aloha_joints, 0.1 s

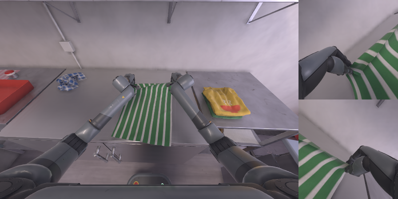R joints 28 22 -23 90 1 -55 36, 721 -177 69, 35 1 -94, 94 1 35, 0, tips 14 43 123, 24 50 125, 6 53 126, -13 47 121. L joints 30 25 -32 91 1 -55 42, 710 124 67, 36 -2 -93, -93 9 -36, 0, tips 16 -39 125, 24 -54 126, 6 -53 127, -13 -48 121. Torso joints 672. Base. Head 0 49. Camera 129 0 554, 66 0 -75, 0 -100 0
[0.527, 0.428, -0.567, 1.593, 0.016, -0.967, 0.736, 0.00, 0.016, -0.039, 0.125, 0.024, -0.054, 0.126, 0.006, -0.053, 0.127, -0.013, -0.048, 0.121, 0.484, 0.376, -0.403, 1.567, 0.016, -0.968, 0.621, 0.00, 0.014, 0.043, 0.123, 0.024, 0.050, 0.125, 0.006, 0.053, 0.126, -0.013, 0.047, 0.121, 0.672, 0.000, 0.000, 0.000, 0.000, 0.849]

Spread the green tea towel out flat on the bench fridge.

[0.545, 0.415, -0.569, 1.548, 0.019, -0.956, 0.739, 0.00, 0.022, -0.081, 0.104, 0.022, -0.030, 0.115, 0.006, -0.039, 0.119, -0.012, -0.048, 0.121, 0.503, 0.368, -0.406, 1.520, 0.019, -0.951, 0.621, 0.00, 0.022, 0.077, 0.105, 0.022, 0.028, 0.113, 0.006, 0.038, 0.119, -0.013, 0.047, 0.120, 0.672, 0.000, 0.000, 0.000, -0.002, 0.849]
